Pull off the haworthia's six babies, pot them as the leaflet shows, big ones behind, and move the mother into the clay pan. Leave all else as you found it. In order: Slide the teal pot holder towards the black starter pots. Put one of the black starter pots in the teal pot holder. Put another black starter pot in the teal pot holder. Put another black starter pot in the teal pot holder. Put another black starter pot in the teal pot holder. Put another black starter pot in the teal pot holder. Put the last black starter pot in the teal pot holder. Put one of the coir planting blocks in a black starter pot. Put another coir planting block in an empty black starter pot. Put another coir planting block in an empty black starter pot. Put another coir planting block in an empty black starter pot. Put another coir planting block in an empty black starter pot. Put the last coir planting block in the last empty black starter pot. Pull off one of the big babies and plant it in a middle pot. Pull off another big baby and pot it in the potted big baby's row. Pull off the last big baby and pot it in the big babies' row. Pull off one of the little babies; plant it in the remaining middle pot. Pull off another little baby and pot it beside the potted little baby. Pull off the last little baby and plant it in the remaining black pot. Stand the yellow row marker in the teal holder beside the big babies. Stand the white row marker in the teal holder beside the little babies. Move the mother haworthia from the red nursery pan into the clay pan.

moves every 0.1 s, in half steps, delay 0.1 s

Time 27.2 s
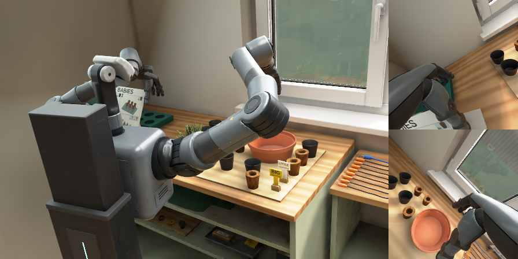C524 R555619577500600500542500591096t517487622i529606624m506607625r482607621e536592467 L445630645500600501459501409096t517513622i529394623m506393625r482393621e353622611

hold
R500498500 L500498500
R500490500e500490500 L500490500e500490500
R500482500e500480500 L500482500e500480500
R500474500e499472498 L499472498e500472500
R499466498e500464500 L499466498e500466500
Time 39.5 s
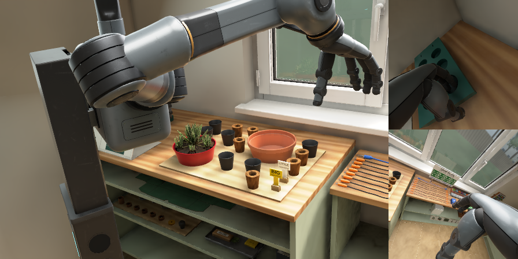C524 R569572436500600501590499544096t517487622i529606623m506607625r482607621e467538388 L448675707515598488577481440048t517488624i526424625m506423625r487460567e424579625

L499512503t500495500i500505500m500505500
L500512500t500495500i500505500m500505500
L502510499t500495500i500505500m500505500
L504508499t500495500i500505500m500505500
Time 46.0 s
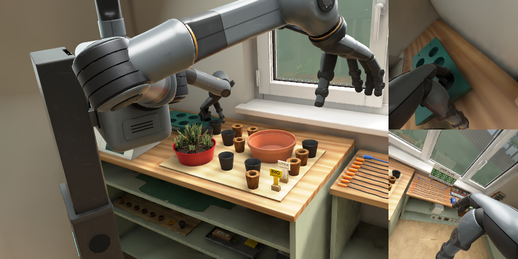C524 R570572435500600500590500543096t517487622i529606623m506607625r482607621e468538388 L509677680515598489577482439094t516505624i529392622m506398622r487460567e456587618

R497458505e500464500 L488468508e495460504
R496450501e500460500 L495452504m500498500e491452505
R497450497e500460500 L501448497m500506502e495454504
R500458494e498460501 L506456494500502500500m500512503e502460499
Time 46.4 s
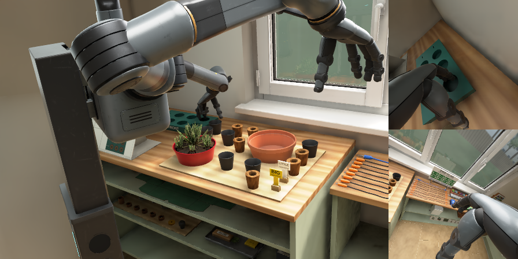C524 R570564437500600500590500544096t517487622i529606623m506607625r482607621e468532388 L506671682515598488578481441095t516505624i528401625m506386622r487460567e454580618

R500464494e496462501 L505462496m500512502e504462499
R499470498e496462499 L504470499m500508501e507466496
R499484503e496472499 L501484502m500504500e508480493
hold
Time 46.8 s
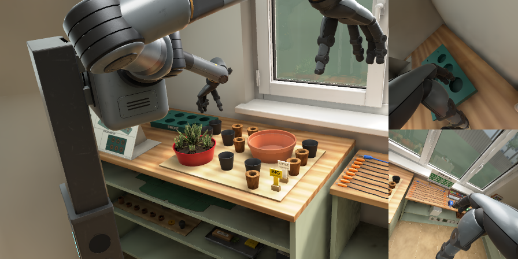C524 R570555435500600500590500544096t517487622i529606623m506607625r482607621e468523388 L508662681515598488578481440088t516505624i528401625m506399625r487460567e455572618

L496502501
R502500499
L500498500
hold
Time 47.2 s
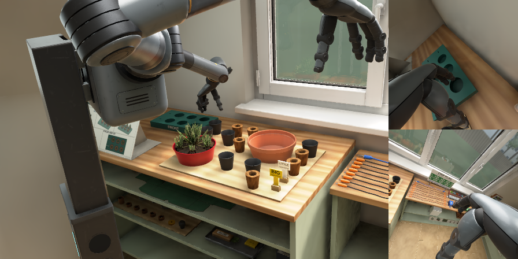C524 R570555435500600500590500544096t517487622i529606623m506607625r482607621e468522388 L507662681515598488577481440088t516505624i528401625m506401625r487460567e456571618

L501490489
L500478475503504503500
L503474451506512506500
L509476424509518510500
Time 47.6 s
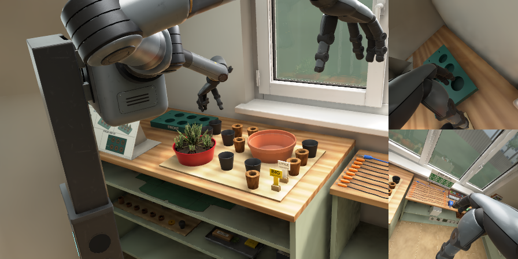C524 R570555436500600500590500544096t517487622i529606623m506607625r482607621e468522388 L508658677513599490576483437088t516505624i528401625m506401625r487460567e450567621

R500500500 L513480414513518515500
L514484420514512519500
R502500499 L514496439511508513500
L509510462504504507500e513502496
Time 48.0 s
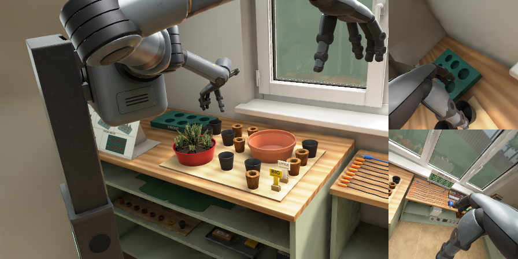C524 R569555436500600500590500544096t517487622i529606623m506607625r482607621e468522388 L510654661503600498570496429088t516505624i528401625m506401625r487460567e448565622

L503510482
L499504496
L498500501500500500500
hold
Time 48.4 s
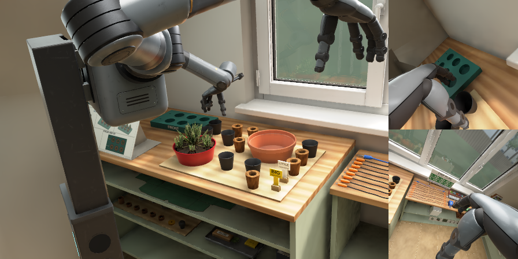C524 R570555436500600500590500544096t517487622i529606623m506607625r482607621e468522388 L511656656500600500569500427088t516505624i528401625m506401625r487460567e449565622

Li500501500m500501500
L499508498t500496500i500505500m500505500
L497522499
L496534499i500504500m500505500
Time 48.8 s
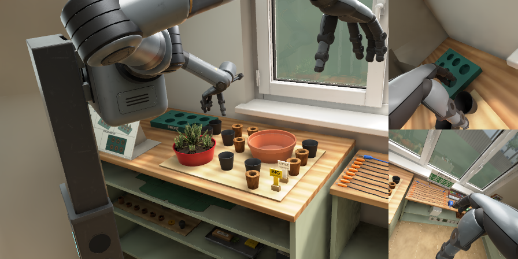C524 R570555435500600500590500544096t517487622i529606623m506607625r482607621e468522388 L511657656500600500569500427085t516504624i528403625m506402625r487460567e449565622

L496540499t500497500i500504500m500505500
L496542499i500504500m500505500
L498540501t500497500i500504500m500505500
L500532500i500504500m500505500
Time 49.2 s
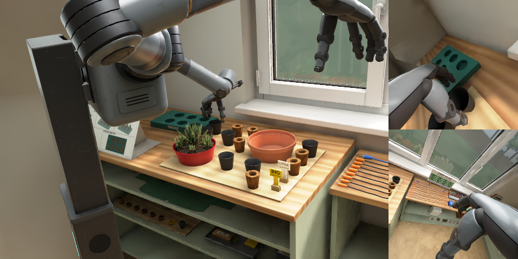C524 R570555436500600500590500544096t517487622i529606623m506607625r482607621e468522388 L510665656500600500569500427074t517500624i528409625m506409625r487460567e451570620

L500524500t500498500i500504500m500505500
L498512501t500498500i500504500m500505500
L500504500t500498500i500504500m500505500
L500500500t500498500i500504500m500505500
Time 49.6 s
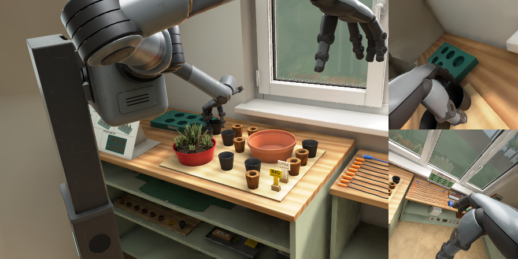C524 R570555436500600500590500544096t517487622i529606623m506607625r482607621e468522388 L510670656500600500569500427066t517497624i527413625m506415625r487460567e453574618

Lt500498500i500504500m500505500
Lt500498500i500505500m500505500
Lt500498500i500505500m500505500
Lt500497500i500505500m500505500
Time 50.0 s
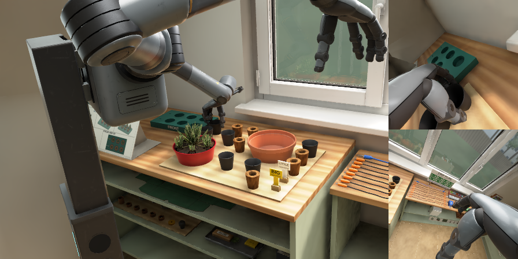C524 R570555436500600500590500544096t517487622i529606623m506607625r482607621e468522388 L510671656500600500569500427057t517495624i527419625m506422625r487460567e453574618

Li500505500m500505500
Lt500501500i500505500m500502500
L500498500t500502500i499506500m500500499
L500486500t500500499i500501500m500501500
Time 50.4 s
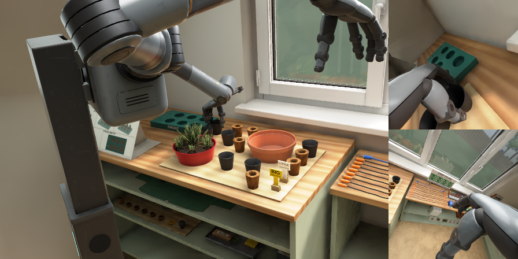C524 R570555436500600500590500544096t517487622i529606623m506607625r482607621e468522388 L510671656500600500569500427052t517494624i526424625m506426625r487460567e453574618

L500470500t500493500i500501500m500503500r500500499
L500454500t501488500i500502499m500505499r500500497e490468516
L498444501500502500500t501488500i500504499m500505498
L494446514500506500500m500505498r500500497
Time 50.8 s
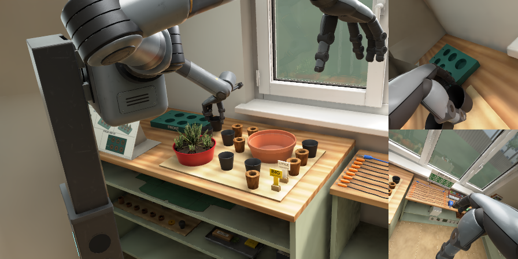C524 R570555436500600500590500544096t517487622i529606623m506607625r482607621e468522388 L510664656500600500569500427051t517493624i526425625m506426625r487460566e451570620

L489456533500512500500t500489499i500506499m500507498r500500497
L478466557498518501500m500507499r500500497
L468472577497522499500r500500497
L457482583497526499500
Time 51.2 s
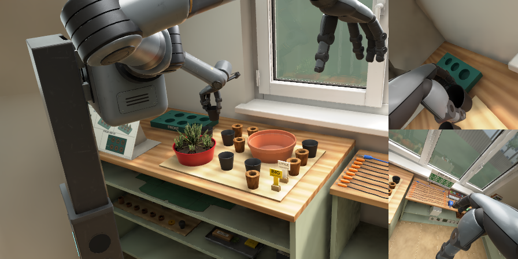C524 R570555435500600500590500544096t517487622i529606623m506607625r482607621e468521388 L507654663500600500562500422049t517492623i526426624m506427624r487460562e445563623

L446492582497530497500r500499497e449474512
L441498578499532496500e449472510
L439504572499534498500
L442508567502534499500t501489500r500499498
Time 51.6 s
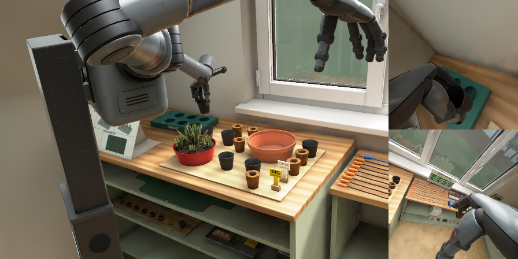C524 R570555436500600500590500544096t517487622i529606623m506607625r482607621e468522388 L494652683501600498540497408048t517492623i526427624m506428625r487459558e432556626

R500500500 L443508564502534499500
L440510563502534499500
L438510564504532499500
L436512562504530499500
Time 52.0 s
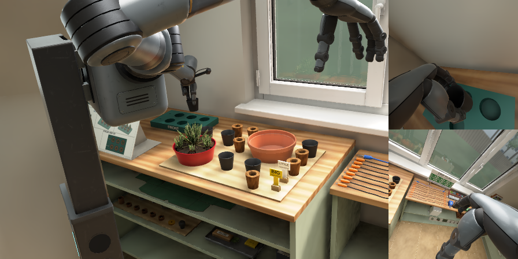C524 R570555436500600500590500544096t517487622i529606623m506607625r482607621e468522388 L483654696500600498518498402048t517492623i526427624m506428625r487458556e426555626

L437512560502526499500
L450516547502520499500e497510499
L468522531502514499500
L486516515
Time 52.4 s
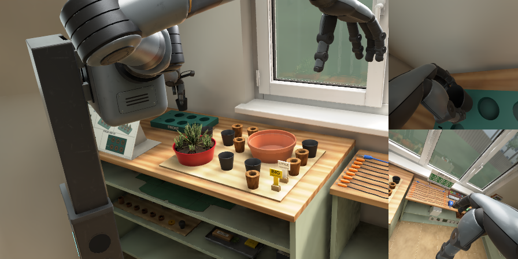C524 R569555436500600500590500544096t517487622i529606623m506607625r482607621e468521388 L470657708500600499498499400048t517492623i526427624m506428625r487458556e422557626

L495506504
hold
hold
L495508504503500503500
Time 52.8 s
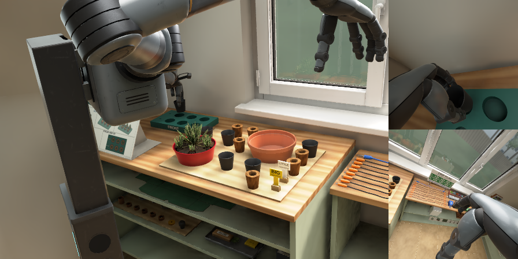C524 R570555436500600500590500544096t517487622i529606623m506607625r482607621e468521388 L468659710500600500495500400048t517492623i526427624m506428625r487458556e423558626

L492518507504500507500
L491526505504500507500
L494530506504500505500
L497532503
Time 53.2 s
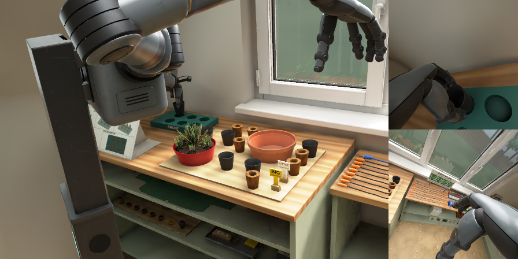C524 R570555436500600500590500544096t517487622i529606623m506607625r482607621e468521388 L467662711496600502495502400048t517492623i526427624m506428625r487458556e425562625

L498532501
L497526499
L500518500
L501510502
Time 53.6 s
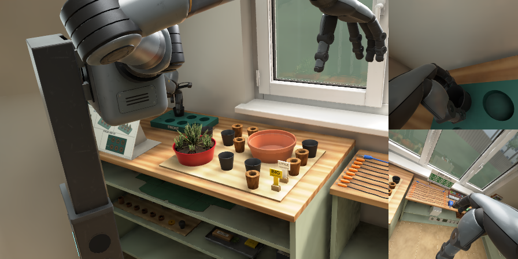C524 R570555436500600500590500544096t517487622i529606623m506607625r482607621e468521388 L466669712495600503495503400048t517492623i526427624m506428625r487458556e428568624

L500504500
hold
hold
hold
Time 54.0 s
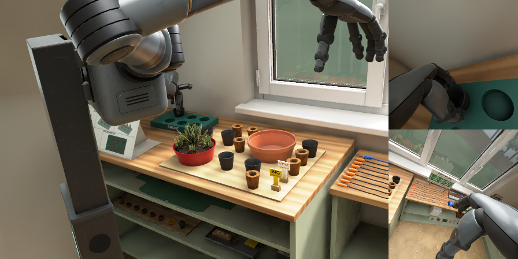C524 R570555435500600500590500544096t517487622i529606623m506607625r482607621e468521388 L466670712495600503495503400048t517492624i526427624m506428625r487458556e428570623

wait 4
L498502501t500494500i500502500m500503499
L498504501t500499500i500501500m500501500
Lt500501500i500499500m500499500
L500502500t500502500i500498500m500498500
Lt500502500i500497500m500497500
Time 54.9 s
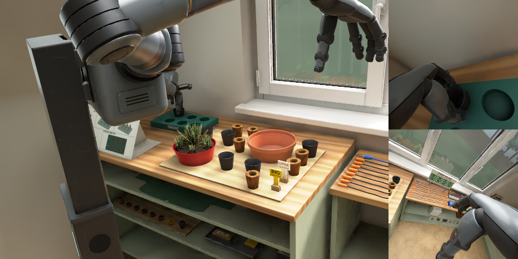C524 R570555435500600500590500544096t517487622i529606623m506607625r482607621e468521388 L466671712495600503495503400051t517494623i526426625m506427625r487458556e429570623

L501496502t500503500i500497500m500497500
L500480500t500507500i501488500m500488500r500501504
L499464498t500511500i502484500m500482500r500502506
L501458491t500513499i502481500m500479500r500502506
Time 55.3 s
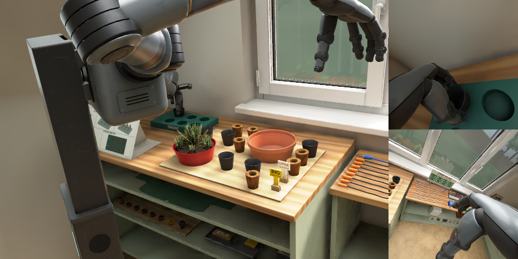C524 R570555436500600500590500544096t517487622i529606623m506607625r482607621e468521388 L466669712495600503495503400060t517497624i527420625m506422625r487458557e428568624

L504458480t500508500r500500506
L511462457498500501500t500502500
L520470431t500497501r500500503e466446505
L528478416498498501500e473454502
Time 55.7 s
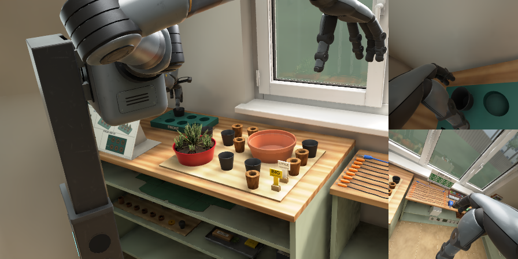C524 R570555436500600500590500544096t517487622i529606623m506607625r482607621e468521388 L467660707495600503495503400091t517509623i528402625m506401625r487460565e421558625

L534486409498494501500r500500501e484470501
L540492409498490501500t500499500e496484501
L544496408498486501500e507492502
L547498410498482501500
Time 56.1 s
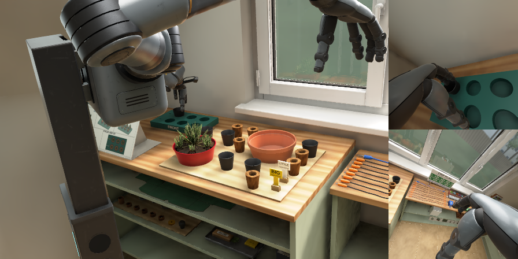C524 R570555435500600500590500544096t517487622i529606623m506607625r482607621e468521388 L476656685495600503501503400088t517506624i528402625m506401625r487460567e417550626

L547502410498480501500
L545500412498478501500
L547498410497478499500
L547496410497478497500
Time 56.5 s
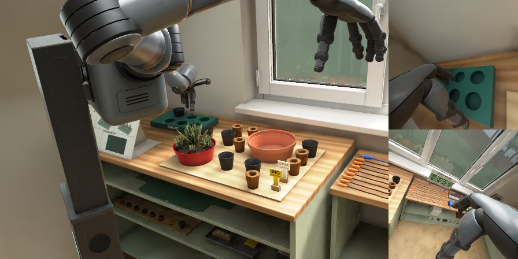C524 R570555436500600500590500544096t517487622i529606623m506607625r482607621e468521388 L484656668495600502515503401088t517506624i528402625m506401625r487460567e420552626

L544494413498480494500e530518501
L542494415499482496500e532514500
L538498423497484497500e535518499
L528508443497490499500
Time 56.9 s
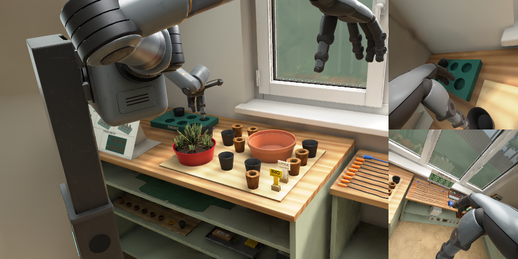C524 R570555436500600500590500544096t517487622i529606623m506607625r482607621e468522388 L494654649499600500530501405088t517506624i528402625m506401625r487460567e426556626

L516516465500496500500
L508512485500498500500
hold
hold
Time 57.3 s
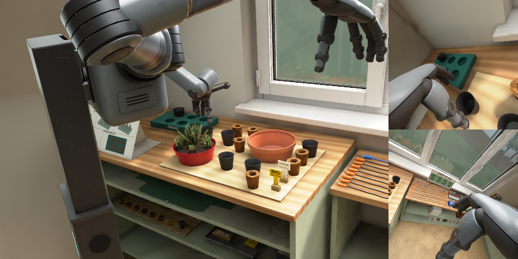C524 R570555435500600500590500544096t517487622i529606623m506607625r482607621e468521388 L499656640500600500535500406088t517506624i528402625m506401625r487460567e431560626

hold
L499510498t500498500i500503500m500502500
L501524497t500495500i500505500m500504500
L501534497m500504500
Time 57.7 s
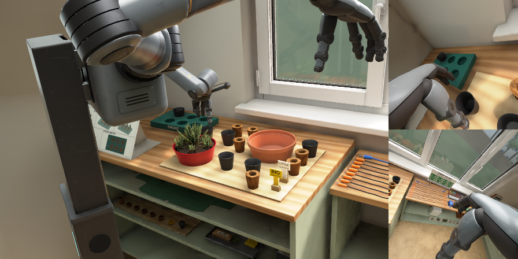C524 R570555436500600500590500544096t517487622i529606623m506607625r482607621e468521388 L499657640500600500535500406087t517505624i528402625m506401625r487460567e431561625

L502538499t500496500i500505500m500504500
L500538500t500496500i500505500m500504500
L500536500t500496500i500505500m500504500
L499528498t500496500i500505500m500505500
